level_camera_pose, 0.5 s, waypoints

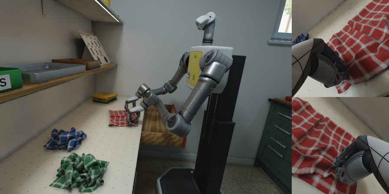R -104 498 1324, -3 100 -1, -99 -3 -14, 0, tips 18 46 131, 26 58 134, 6 60 133, -11 59 132. L -60 496 1093, -4 100 0, 100 4 4, 2, tips 17 -42 133, 25 -57 134, 6 -65 136, -11 -57 131. Base. Camera 1313, 2 26 97, 100 -7 0
R474625581497600499401497486000t500500500i500500500m500500500r500500500 L485624523496600500600504504002t500500500i500500500m500500500r500500500 B500500500

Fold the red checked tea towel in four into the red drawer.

R474626581497600499401497486000t500503501i498496500m500497501r500495500 L485625523496600499600504504000t500495499i500501500m500506499r500503500
